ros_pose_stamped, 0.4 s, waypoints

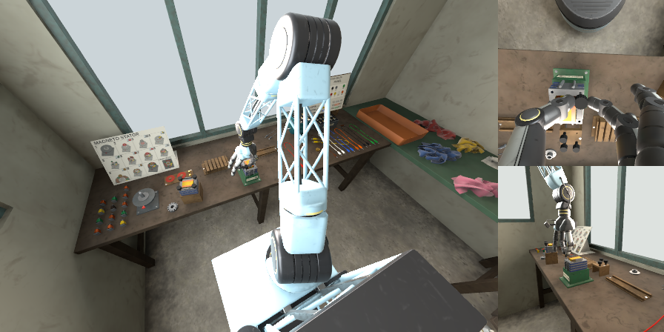R 617 -89 163, 0 1 -100, 6 100 1, 19, tips 0 -22 175, 30 95 176, 0 20 178, -30 97 176. Camera 11 171 925, 59 -27 -76, -42 -91 0
pose: {position: {x: 0.6173, y: -0.0885, z: 0.1628}, orientation: {x: 0.028, y: 1.000, z: 0.005, w: 0.001}}
gripper: {position: 0.0188}
thumb: {thumb_x: 0.0000, thumb_y: -0.0221, thumb_z: 0.1754}
index: {index_x: 0.0303, index_y: 0.0954, index_z: 0.1758}
middle: {middle_x: 0.0000, middle_y: 0.0200, middle_z: 0.1777}
ring: {ring_x: -0.0303, ring_y: 0.0965, ring_z: 0.1759}

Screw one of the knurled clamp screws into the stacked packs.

pose: {position: {x: 0.6171, y: -0.0892, z: 0.1525}, orientation: {x: 0.028, y: 1.000, z: 0.005, w: 0.001}}
gripper: {position: 0.0041}
thumb: {thumb_x: 0.0000, thumb_y: -0.0130, thumb_z: 0.1722}
index: {index_x: 0.0303, index_y: 0.0957, index_z: 0.1758}
middle: {middle_x: 0.0000, middle_y: 0.0047, middle_z: 0.1724}
ring: {ring_x: -0.0303, ring_y: 0.0962, ring_z: 0.1761}
